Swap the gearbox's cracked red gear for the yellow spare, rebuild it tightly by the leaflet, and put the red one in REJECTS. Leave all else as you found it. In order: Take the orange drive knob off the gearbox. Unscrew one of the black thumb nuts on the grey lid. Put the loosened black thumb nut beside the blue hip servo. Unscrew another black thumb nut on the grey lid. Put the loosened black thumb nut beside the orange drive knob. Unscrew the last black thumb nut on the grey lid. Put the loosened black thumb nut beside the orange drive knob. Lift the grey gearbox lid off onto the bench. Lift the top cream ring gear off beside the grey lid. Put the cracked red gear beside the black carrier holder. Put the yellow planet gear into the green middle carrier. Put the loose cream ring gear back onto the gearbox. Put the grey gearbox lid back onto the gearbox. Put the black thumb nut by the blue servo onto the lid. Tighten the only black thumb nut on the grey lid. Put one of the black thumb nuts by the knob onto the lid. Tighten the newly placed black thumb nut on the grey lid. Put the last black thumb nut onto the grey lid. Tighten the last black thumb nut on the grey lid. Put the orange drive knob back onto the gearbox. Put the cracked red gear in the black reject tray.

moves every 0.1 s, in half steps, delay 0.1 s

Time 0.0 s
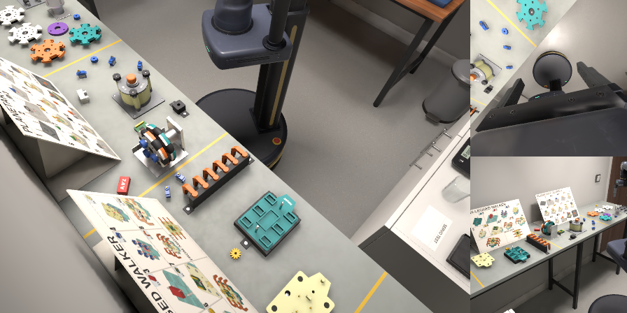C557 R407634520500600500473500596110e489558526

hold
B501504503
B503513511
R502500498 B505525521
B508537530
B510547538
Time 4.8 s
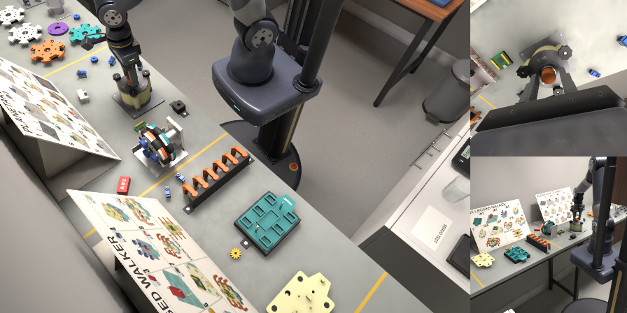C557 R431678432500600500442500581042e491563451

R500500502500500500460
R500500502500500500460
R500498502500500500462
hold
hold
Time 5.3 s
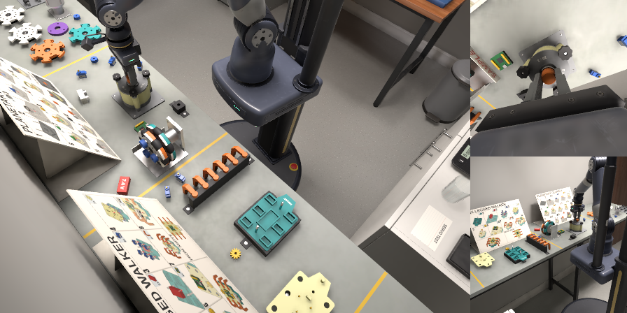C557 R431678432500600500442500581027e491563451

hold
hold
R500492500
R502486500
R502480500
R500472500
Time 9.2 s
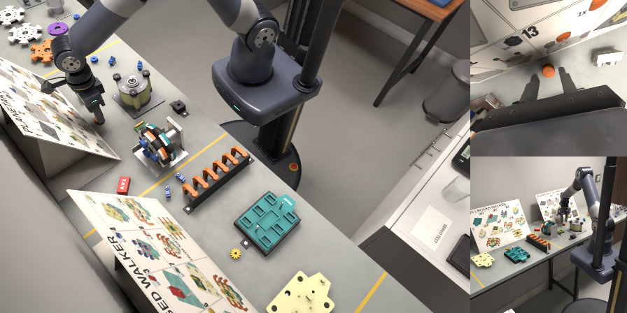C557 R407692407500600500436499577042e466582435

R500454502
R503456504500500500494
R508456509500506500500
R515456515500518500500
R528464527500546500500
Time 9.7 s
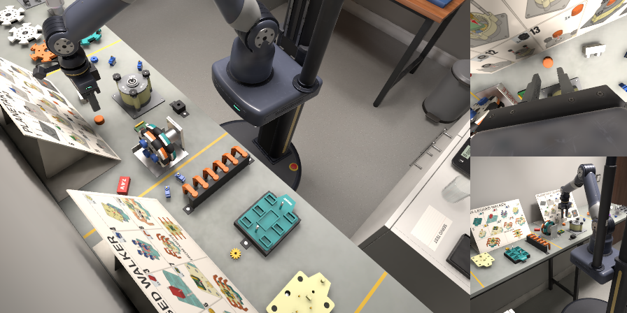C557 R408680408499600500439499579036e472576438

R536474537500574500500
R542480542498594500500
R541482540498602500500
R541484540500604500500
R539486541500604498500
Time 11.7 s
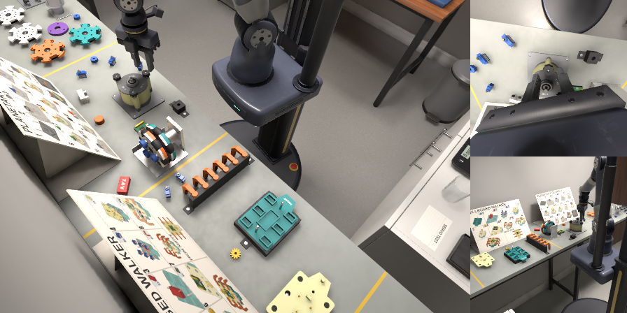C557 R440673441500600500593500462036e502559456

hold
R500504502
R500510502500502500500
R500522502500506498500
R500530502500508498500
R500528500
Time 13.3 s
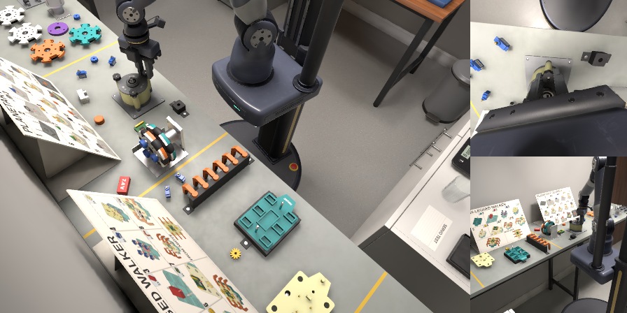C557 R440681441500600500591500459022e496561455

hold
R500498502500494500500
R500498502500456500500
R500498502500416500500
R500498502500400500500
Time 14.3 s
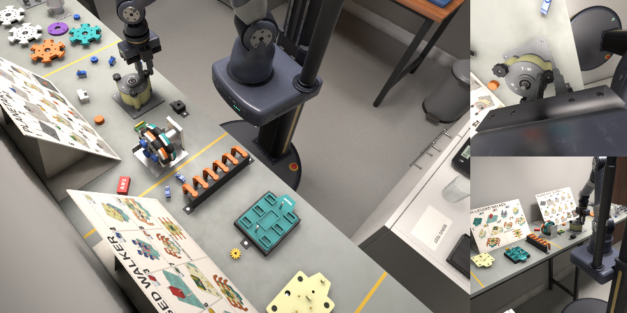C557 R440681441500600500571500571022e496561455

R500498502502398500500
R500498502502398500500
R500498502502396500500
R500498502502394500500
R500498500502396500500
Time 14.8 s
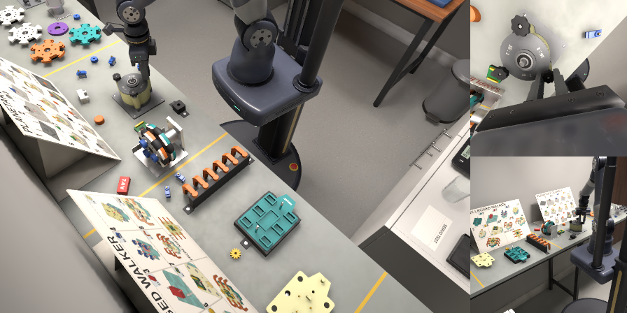C557 R440681441500600500481500598022e496561455

R500498500502396500500
R500498500502396500500
R500498500502396500500
R500498500502396500500
R500498500502396500500
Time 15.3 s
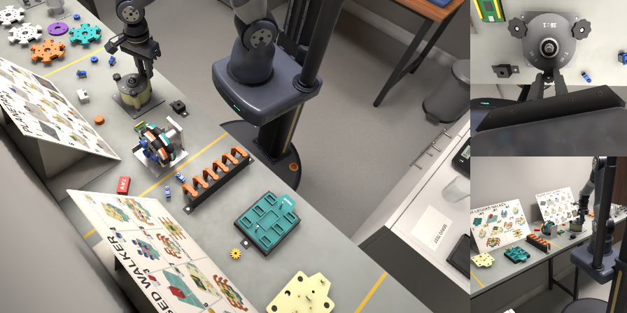C557 R440681441500600500407500538022e496561455

R500498500500398500500
R500498500500398500500
R500498500500396500500
R500498500500396500500
R500498500500398500500
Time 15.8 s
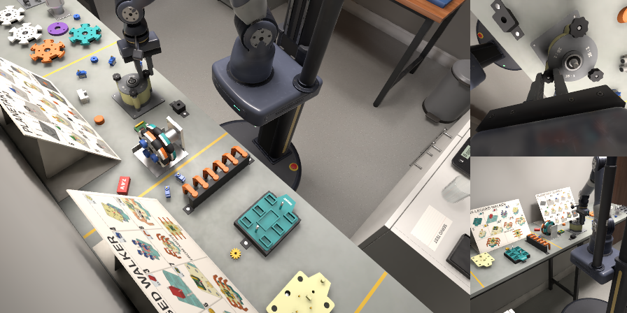C557 R440681441500600500417500444022e496561455

R500498500500396500500
R500498500500398500500
R500498500500406500500
R500498500500440500500
R500498500500480500500
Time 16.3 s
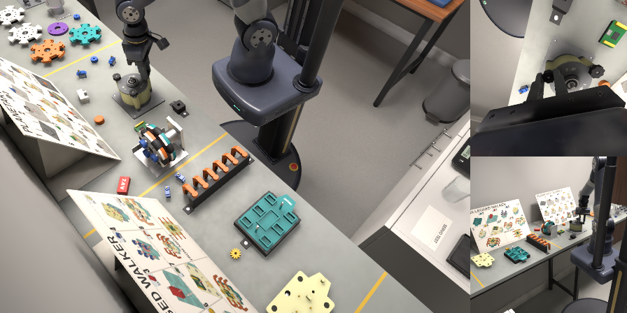C557 R440681441500600500495500400022e496561455

hold
hold
R500498500500500500510
hold
hold
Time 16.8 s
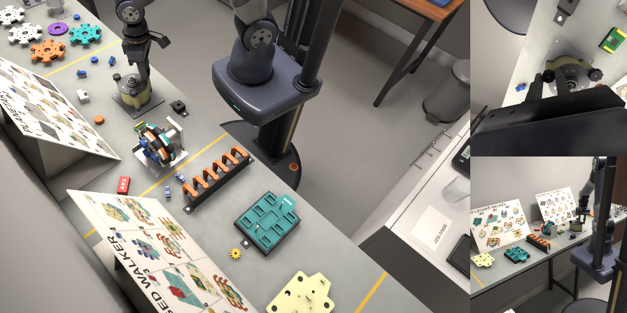C557 R440681441500600500499500400030e496561455

R502500502
R502500502500524500500
R500500502500566500500
R500500502500594500500
R500500500500600500500
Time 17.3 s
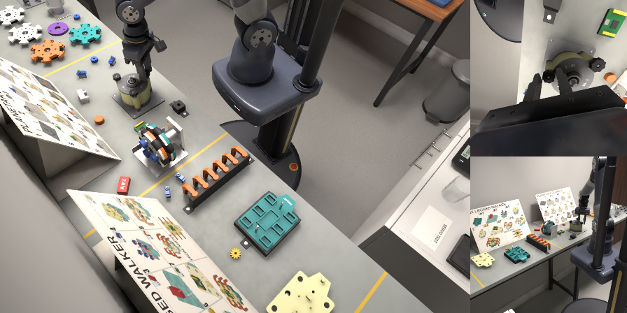C557 R440681441500600500466500406032e496561455

R500500500500602500500
R500500500500604500500
R500500502500604500500
R500498502500602500500
R502498500500602500500
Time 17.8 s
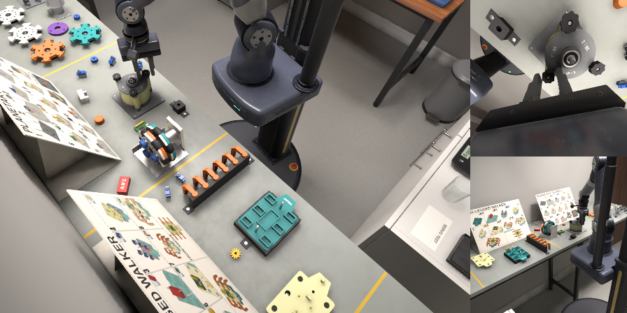C557 R440681441500600500406500466032e496561455

R502500500500602500500
R500500502500602500500
R500500502500602500500
R500498500500604500500
R500498500500602500500
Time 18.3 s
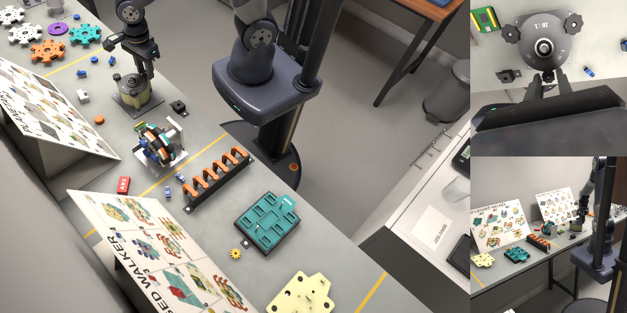C557 R440681441500600500426500567032e496561455

R500500500500602500500
R500500500500602500500
R500500500500602500500
R500500502500602500500
R500500502500604500500
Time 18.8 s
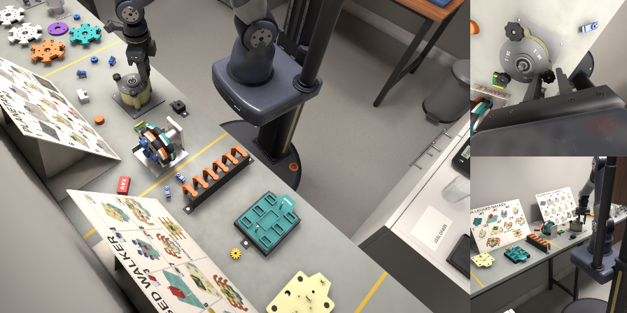C557 R440681441500600500514500599032e496561455

R502498502500604502500
R502498500500602502500
R500500500500602500500
R498500500500604500500
R500500500500604500500
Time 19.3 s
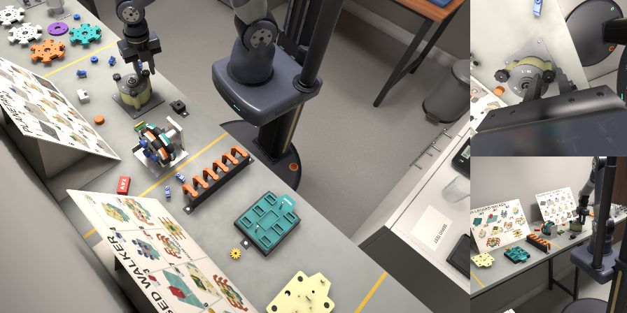C557 R440681441500600500585500552032e496561455

R502498502500602500500
R500500502500602500500
R500500500500602502500
R500500500500604502500
R500498502500578500500
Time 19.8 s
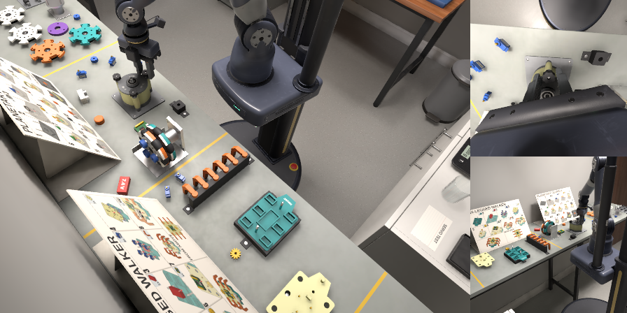C557 R440681441500600500586500449032e496561455

R500498502500538500500
hold
hold
R500500500500500500468
hold
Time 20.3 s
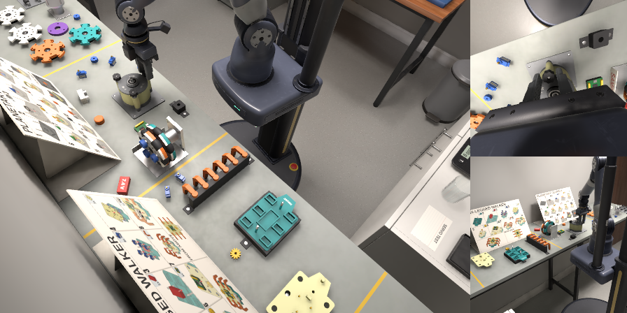C557 R440681441500600500569500428032e496561455

hold
hold
hold
hold
R500500502500476500500
R500500502500434500500
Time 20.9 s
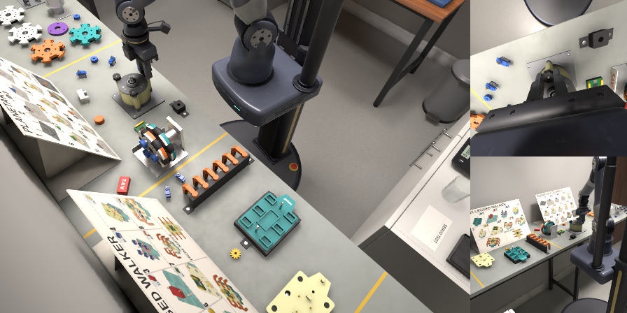C557 R440681441500600500571500430022e496561455

R500500502500408500500
R500500502500400500500
R500500502500398500500
R500500502500396498500
R500500502500396498500
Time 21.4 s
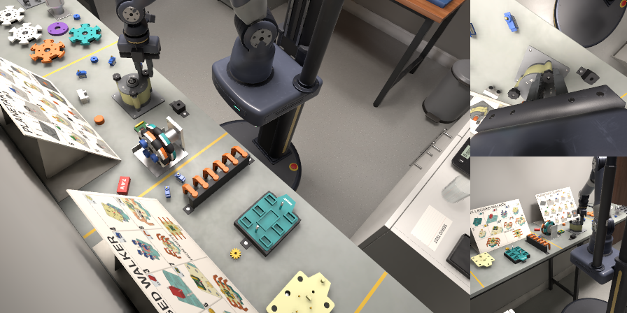C557 R440681441500600500599500511022e496560455

R500500502500398498500
R500500502500398498500
R500500502500400498500
R500500502500396500500
R500500502502396500500
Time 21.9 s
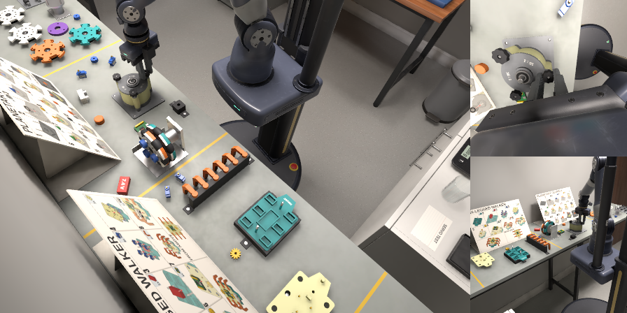C557 R440681441500600500546501589022e496560455

R500500500502398500500
R500500500502398500500
R500500502502398500500
R500500502502396500500
R500500502502398500500
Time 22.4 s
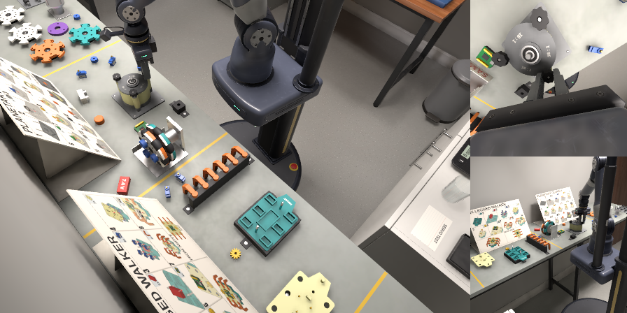C557 R440681441500600500452500588022e496560455

R500500500502398500500
R500500500502398500500
R500500500502398500500
R500500500502398500500
R500500500500398500500
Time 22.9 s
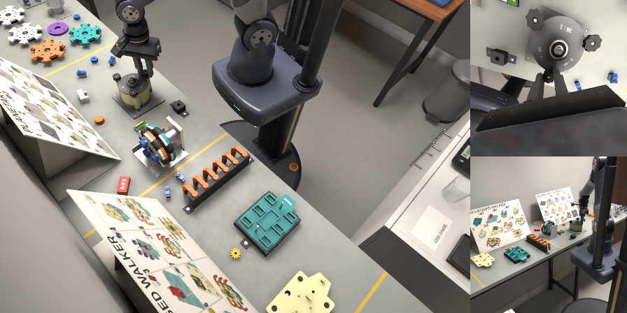C557 R440681441500600500400500508022e496561455

R500500500500398500500
R500500500500396500500
R500500500500398500500
R500500500500398500500
R500500500500396500500
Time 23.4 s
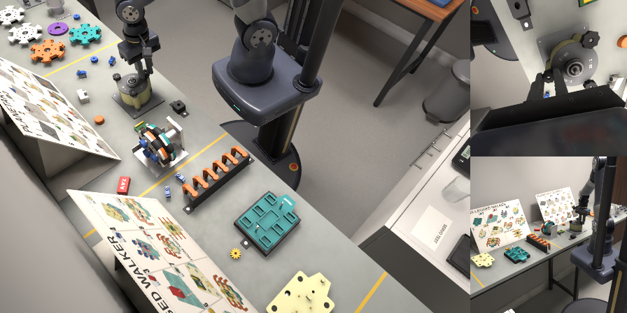C557 R440681441500600500438500422022e496561455

R500500500500398500500
R500500500500422500500
R500500500500462500500
hold
hold
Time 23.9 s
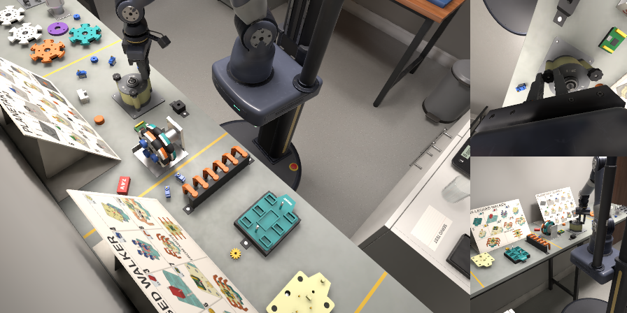C557 R440681441500600500498500400022e496561455

R500500500500500500510
hold
hold
hold
R500498502500508500500
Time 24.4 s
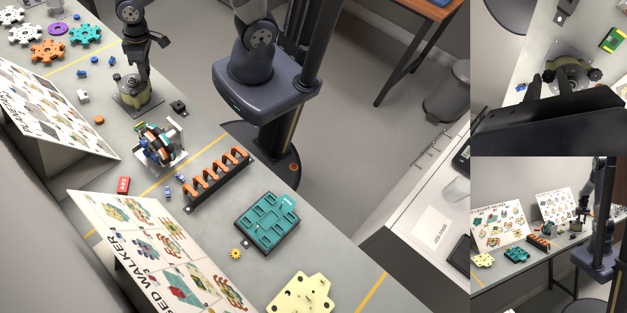C557 R440681441500600500498500400032e496561455

R500498502500544500500
R500500502500582500500
R502500500500598500500
R502500500500602500500
R500500502500604500500
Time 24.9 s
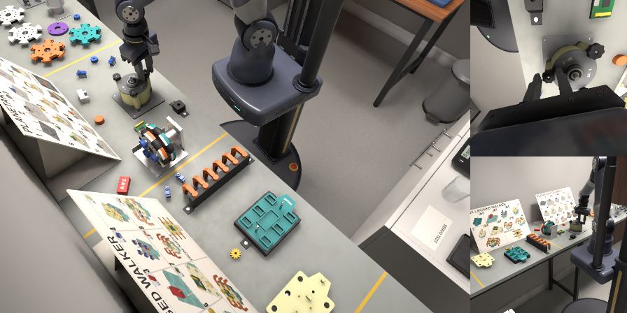C557 R440681441500600500441500420032e496561455

R500500502500602500500
R500498500500602500500
R500498500500602500500
R500500500500602500500
R500500502500604500500
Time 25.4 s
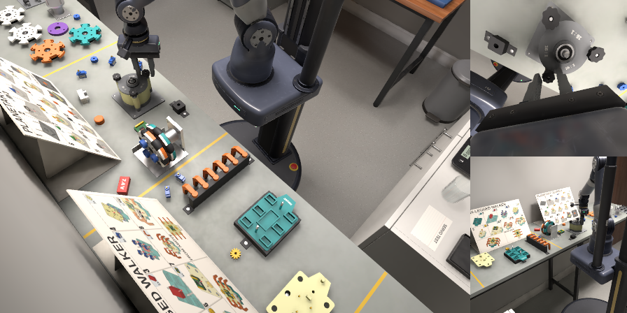C557 R440681441500600500400500505032e496560455

R500500502500602500500
R500500500500602500500
R500500500500602500500
R500498500500602500500
R500498502500602500500
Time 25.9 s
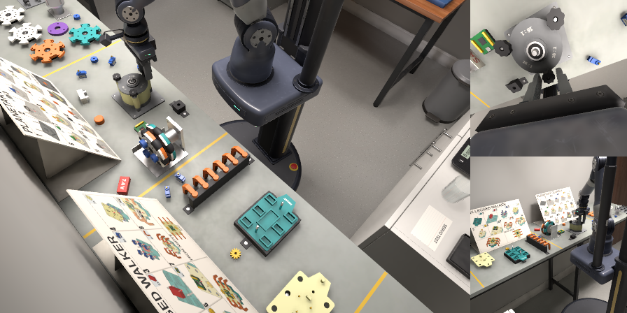C557 R440681441500600500448500586032e496561455

R502500502500602500500
R502500500500604500500
R500500500500604500500
R500500500500604500500
R500500502500602500500
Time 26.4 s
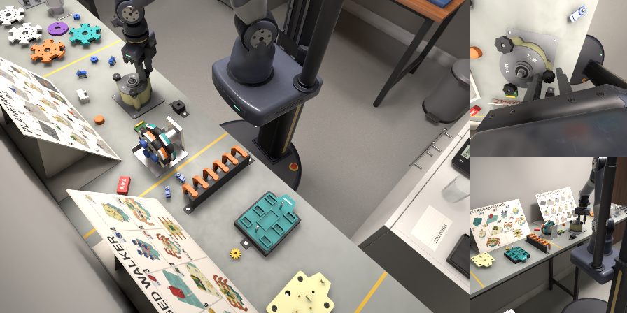C557 R440681441500600500543500590032e496561455

R500498502500602502500
R500498500500602502500
R500500500500602500500
R500500500500602500500
R500500500500604500500
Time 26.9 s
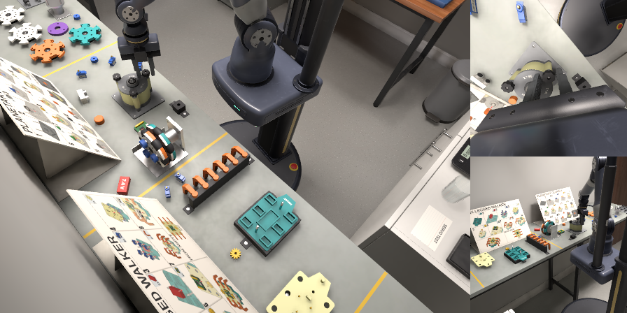C557 R440681441500600500597500525032e496561455

R502500502500600500500
R500500502500604502500
R500498500500594502500
R500498500500558500500
R500500500500520500500
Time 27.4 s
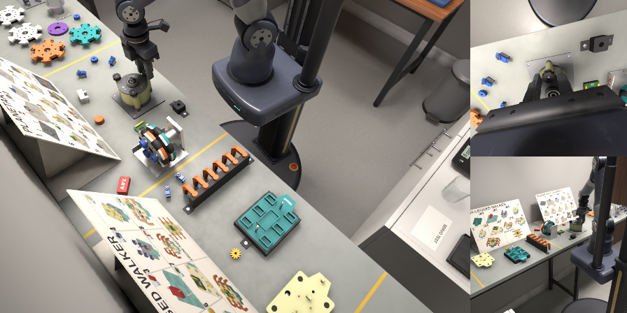C557 R440681441500600500572500431032e496561455

hold
R502500502500500500468
hold
hold
R500498500
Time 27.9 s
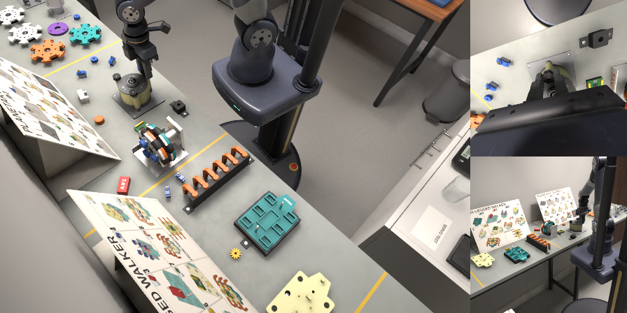C557 R440681441500600500569500428022e496561455

R500498500498492500500
R500498500498456500500
R500498500500418500500
R500498500500400500500
R500498500500398500500
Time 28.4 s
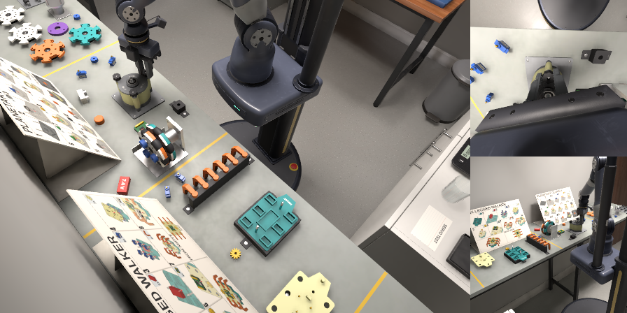C557 R440681441500600500593500463022e496560455

R500498500500398500500
R500498500500396500500
R500498500500396500500
R500498500500398500500
R500498500500398500500
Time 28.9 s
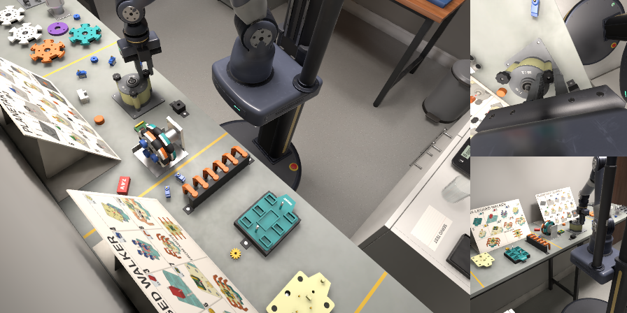C557 R440681441500600500583500556022e496560455

R500498500500398500500
R500498500500396500500
R500498500502396500500
R500498500502398500500
R500498502502398500500
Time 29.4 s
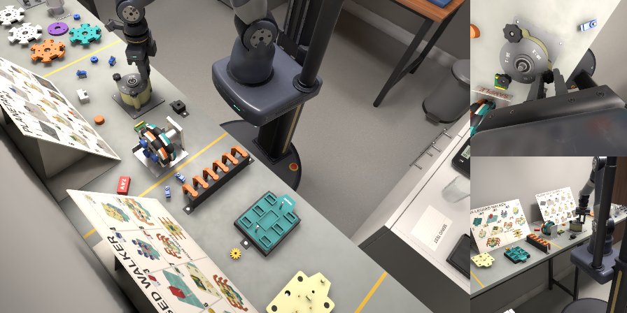C557 R440681441500600500499500600022e496560455

R500498502502396500500
R500498502502396500500
R500498502502396500500
R500498502502398500500
R500498502502398500500
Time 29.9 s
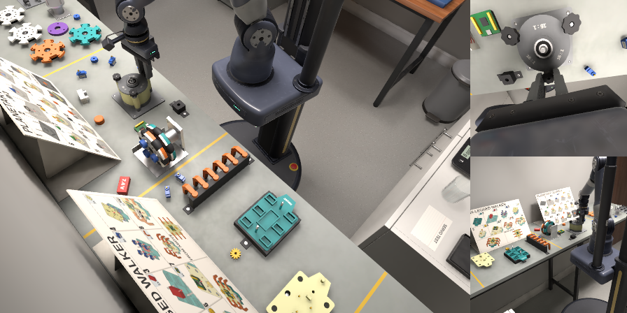C557 R440681441500600499416500554022e496560455

R500498502502398500500
R500498502502396500500
R500498502500398500500
R500498502500396500500
R500498502500396500500
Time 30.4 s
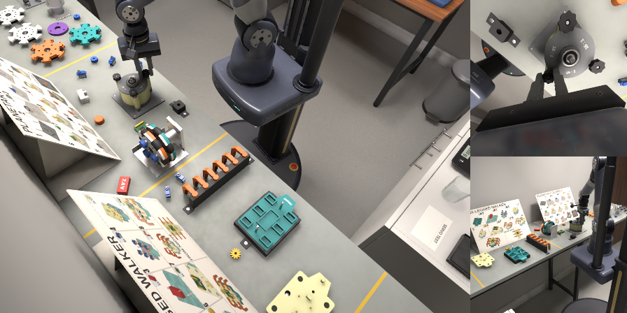C557 R440681441500600500408500461022e496560455

R500498502500396500500
R500498502500398500500
R500498502500400500500
R500498502500406500500
R500498500500440500500
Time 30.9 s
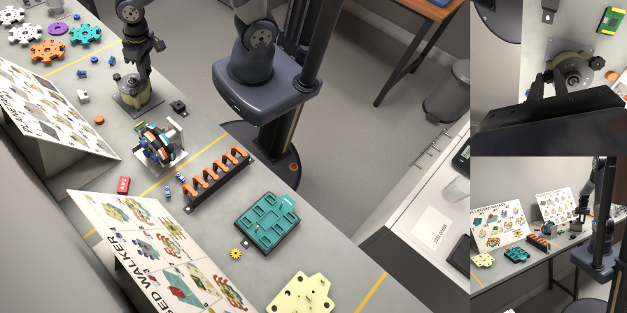C557 R440681441500600500480500402022e496560455

hold
hold
hold
hold
R500498502500500502510
hold
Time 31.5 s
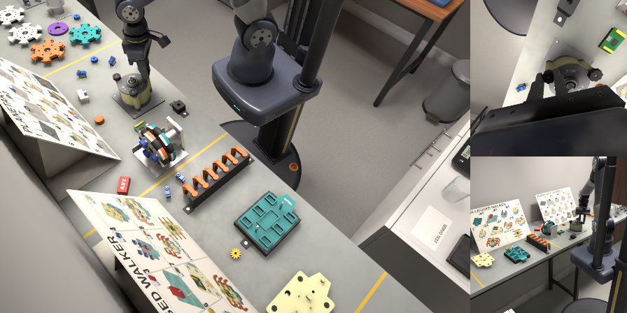C557 R440681441500600500498500400022e496560455

R500500500
hold
R500500500500506500500
R500498502500544500500
R500498502500582500500
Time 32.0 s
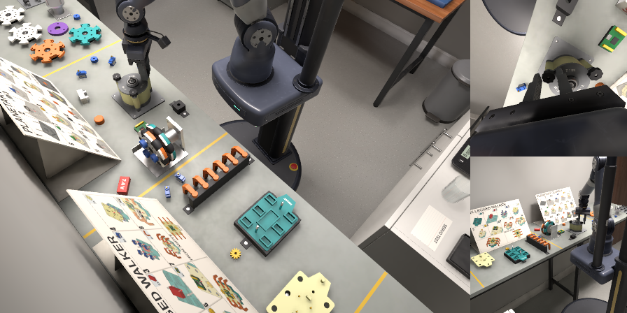C557 R440681441500600500492500400032e496560455

R500500500500598500500
R500500500500604500500
R500500502500602500500
R502500502500604500500
R502500500500604500500
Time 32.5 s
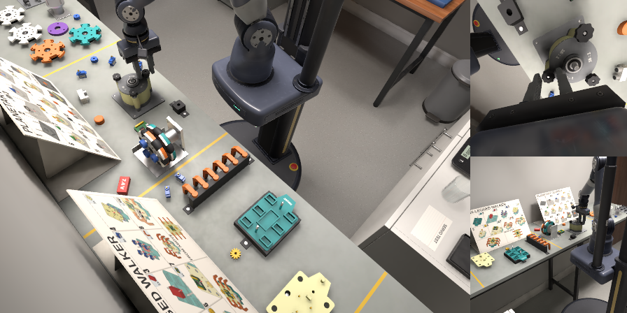C557 R440681441500600500414500448032e496560455

R500498500500602500500
R500498502500602500500
R500500502500604500500
R500500500500604500500
R500500500500604500500
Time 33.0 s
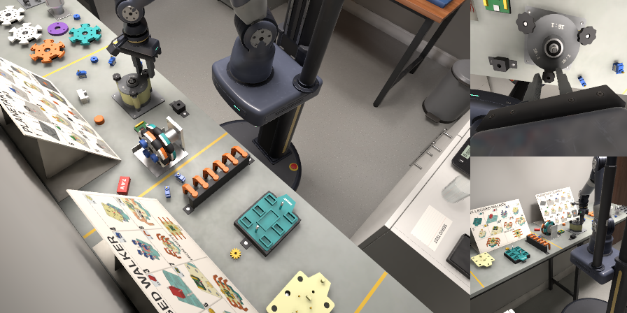C557 R440681441500600500409500542032e496560455

R502500500500604500500
R502500502500604502500
R500498502500602502500
R500498500498602500500
R500500500498602500500
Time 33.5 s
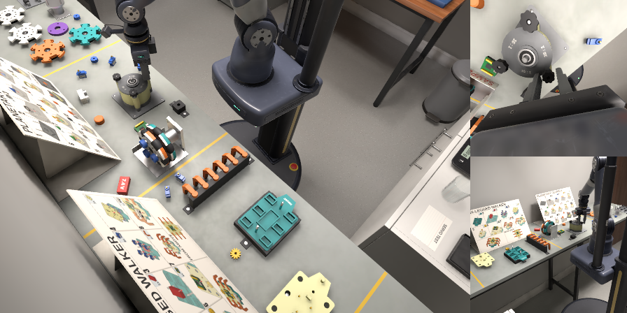C557 R440681441500600501476499597032e496560455

R500500502500602500500
R500500500500602500500
R500500500500602500500
R500498500500604500500
R500498502500600500500
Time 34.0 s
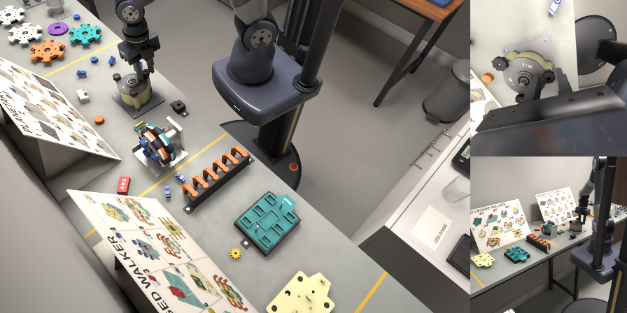C557 R440681441500600500575500567032e496560455

R500500502500600502500
R500500500500596502500
R502500500500560500500
R500500500500520500500
hold
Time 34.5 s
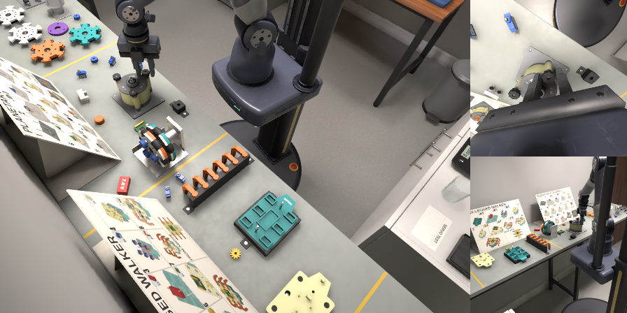C557 R440681441500600500600500499032e496560455

R500498500500500500468
hold
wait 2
R500500502
hold
hold
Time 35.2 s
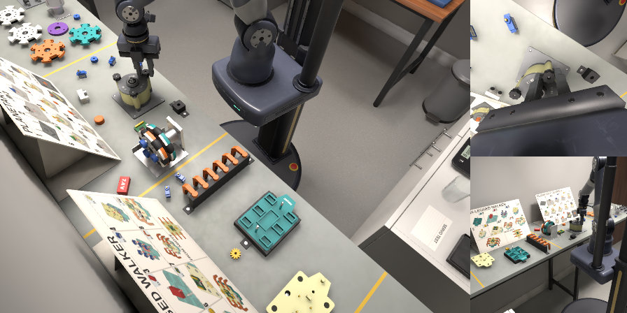C557 R440681441500600500600500498023e496560455

hold
R500500500500492500500
R500500500500456500500
R500500500500418500500
R500500500500402500500
